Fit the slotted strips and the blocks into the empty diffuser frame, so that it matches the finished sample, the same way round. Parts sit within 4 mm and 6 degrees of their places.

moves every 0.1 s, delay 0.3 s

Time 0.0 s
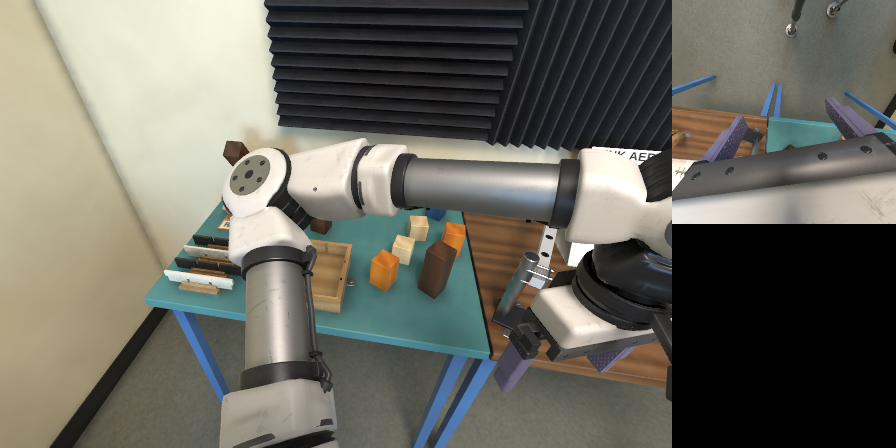C539 R561590295500600500402500482110e481554330

hold
B505499500
B517497500
B533495500
B548492500
B557491500
B558491500
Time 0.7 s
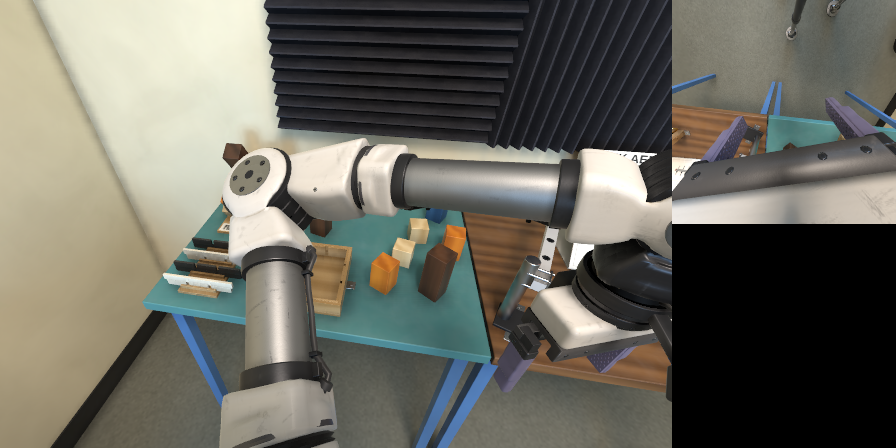C539 R561589295500600501402500482110e481554329

B551492499
B539494499
B523496500
hold
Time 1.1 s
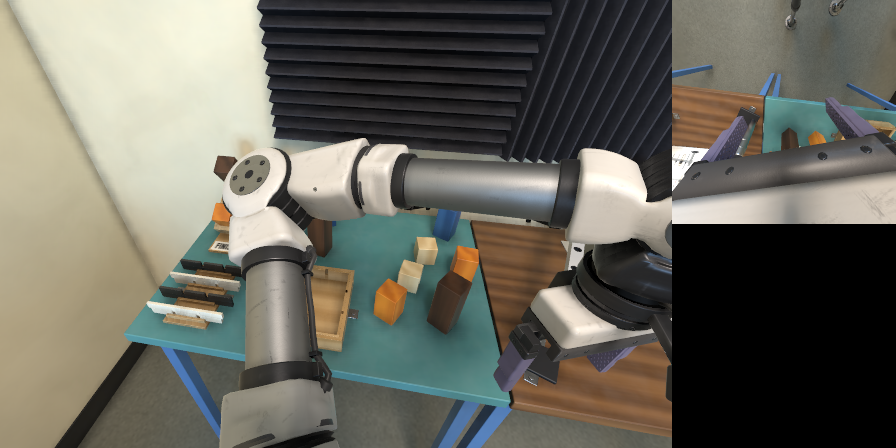C539 R561590295500600500402500482110e481553327

hold
hold
hold
hold
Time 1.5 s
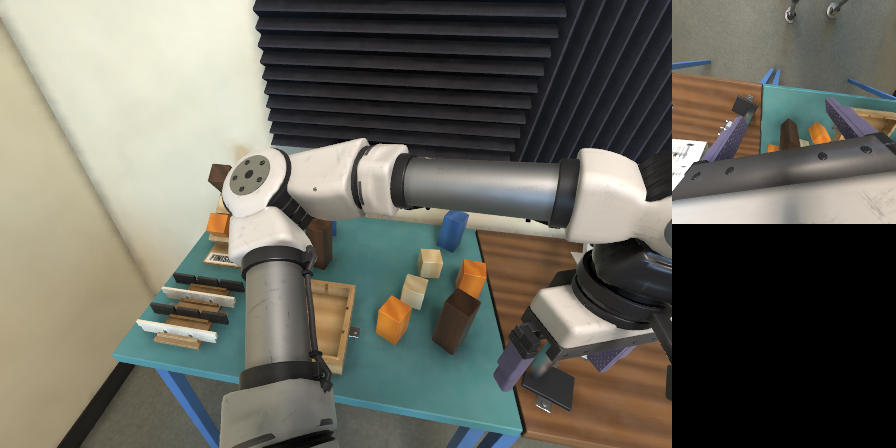C539 R561590295500600500402500482110e481554330

hold
hold
R490502504500500500460e484495495
R478505510500499500460e467493490
R464508516500496500460e451501486
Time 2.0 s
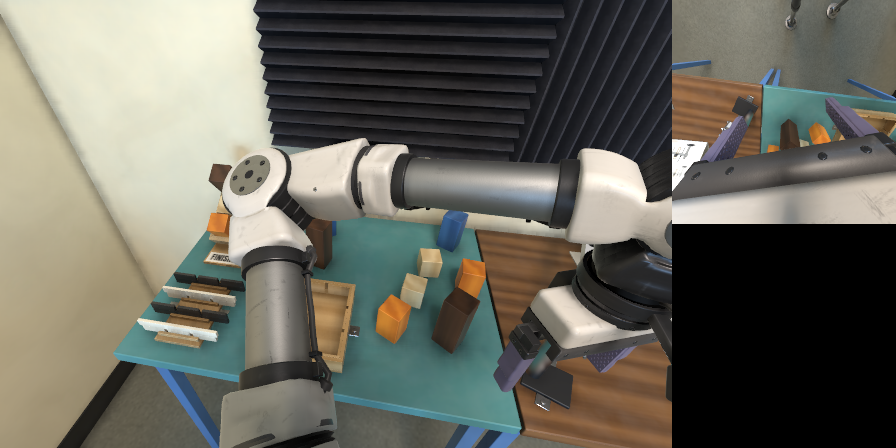C539 R561590295500600500402500482110e481554330

R455510520500493500500e440503479
R449511523500489500460e433504471
R446511524500487500460e435509467
R446511523500486500462e438508461
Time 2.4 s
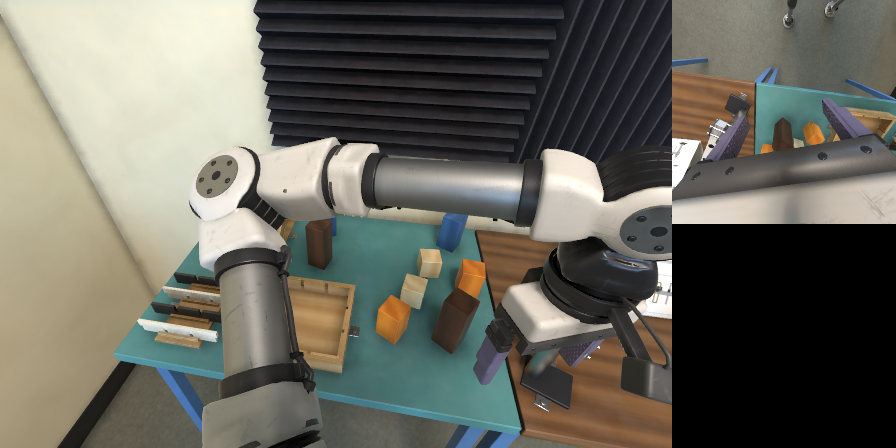C539 R553591298500600501402500480095e470553327

R446512524500485501500e442504455
R446511524500485501500e447507453
R447511523500485500500e455506451
R447511524500486500500e460502448
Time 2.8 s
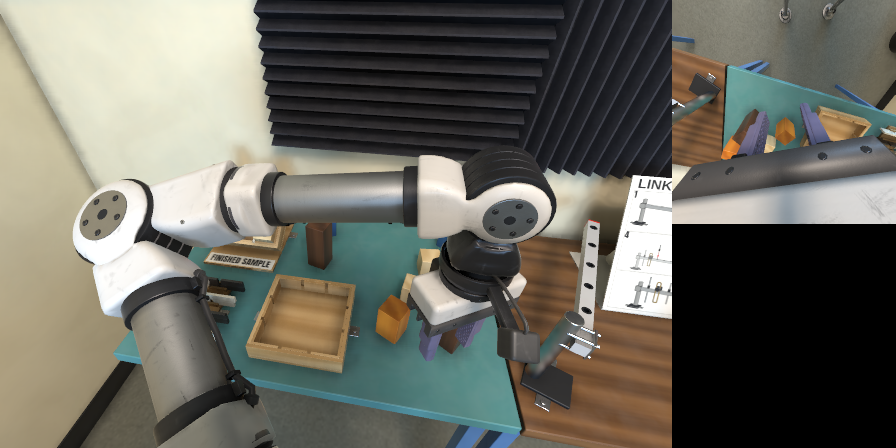C539 R530597308500600500408501462030e438556309

R446512524500485501500e466505451
R446512524501485501500e472513457
R447511524501485500500
R447511525500486500500e482504461
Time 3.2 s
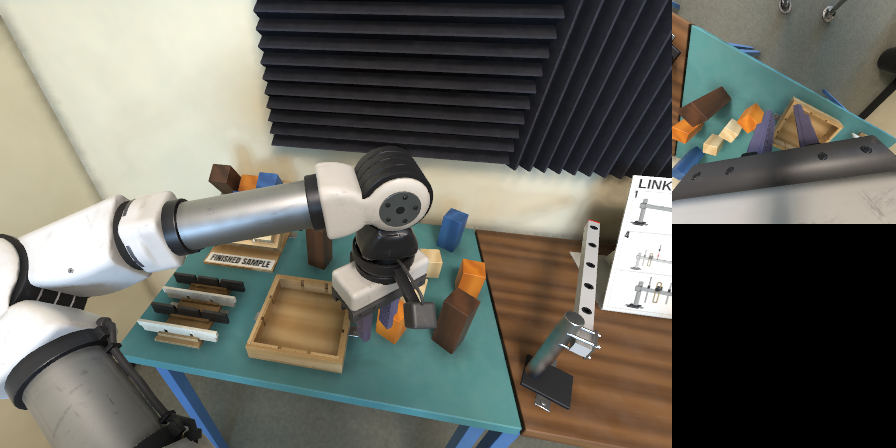C539 R511601317500600500416500446028e425558294

R446511524500486500500e487496462
R446511524500485501500e490495467
R446511524501485501500
R446512525501485501500
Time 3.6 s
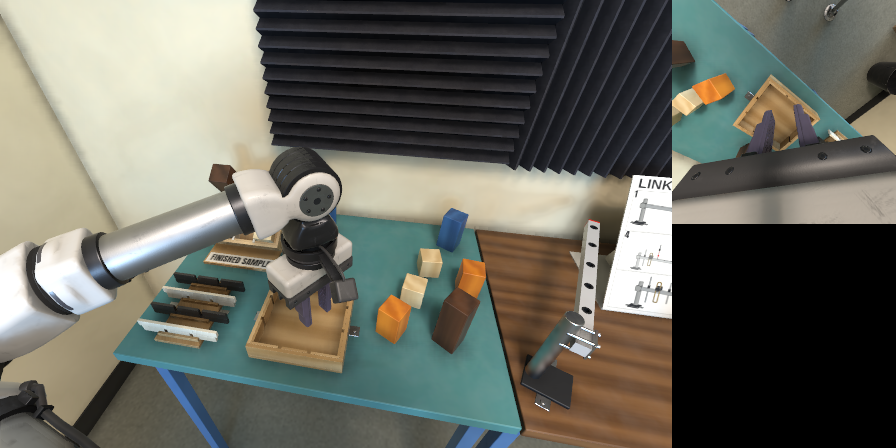C539 R487606327500600500431500428028e413561273

R446512525501485500500
R446511525500486500500
R447511525500486500500
R447513524500485501500
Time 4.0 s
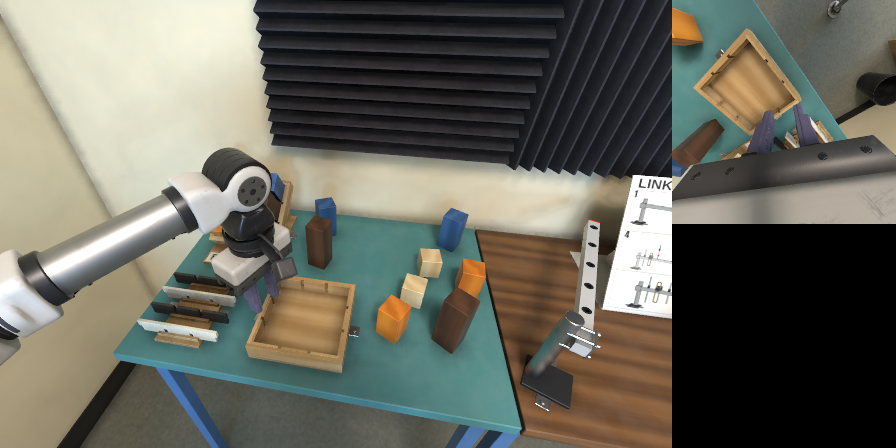C539 R467610336500600500445500417028e411563266

R447515524501485501500
R448518524501486501500
R451523524500487501500
R457530521500490500500
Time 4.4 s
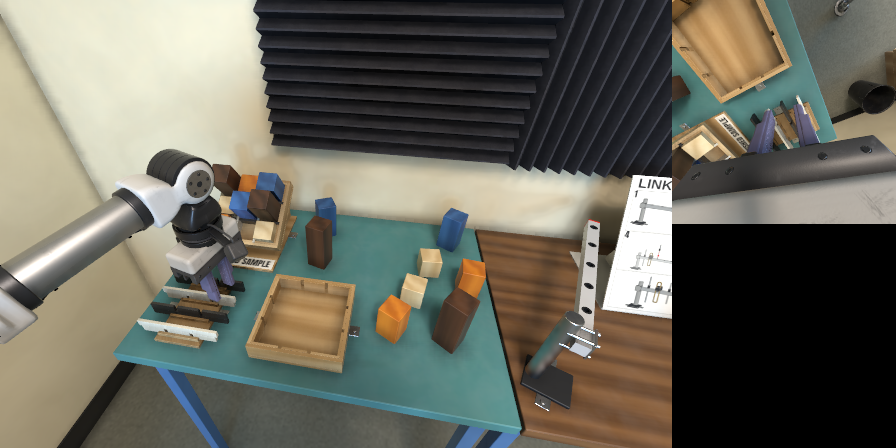C539 R446615345500600500463500407028e410566263

R466536517501493500500
R480535510
R493529506
R500517503500500501500
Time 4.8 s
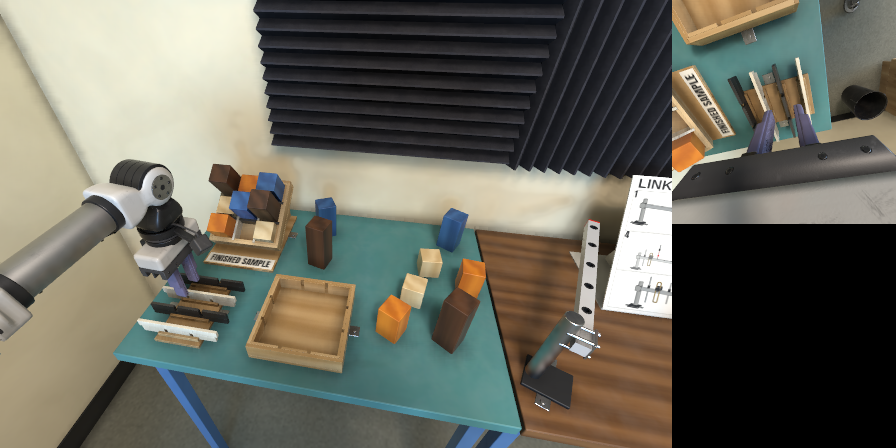C539 R426624353500600499480499402028e409571265

hold
hold
hold
hold
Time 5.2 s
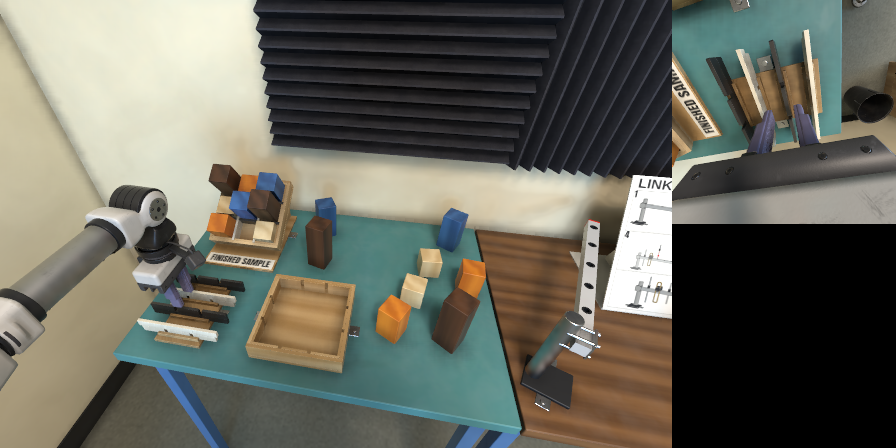C539 R421635356500600500483500402028e409577266

R501511498
R501523496
R500530496
R500527498500500499472
R500518500
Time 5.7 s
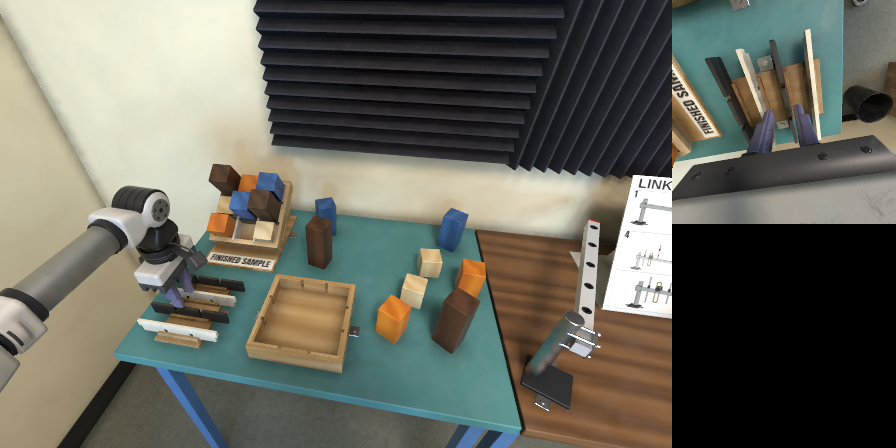C539 R421638356499600500483500402028e409579266

R501509500
hold
R500501500
hold
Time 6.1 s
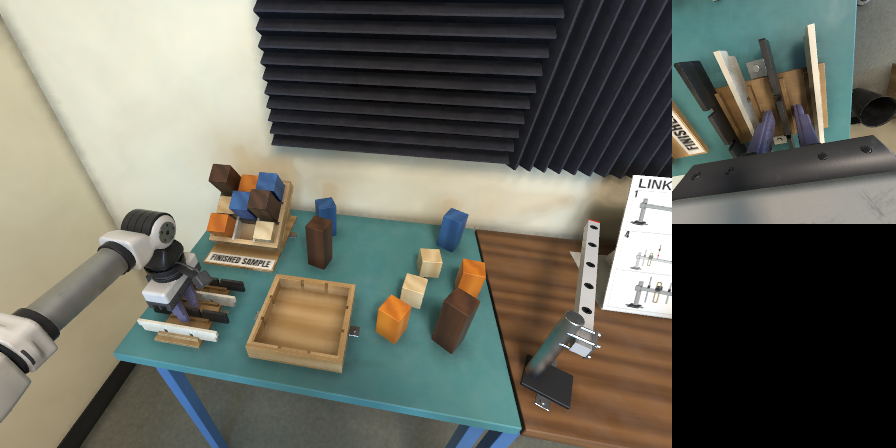C539 R421647355500600500483500402028e409583266

hold
hold
hold
hold
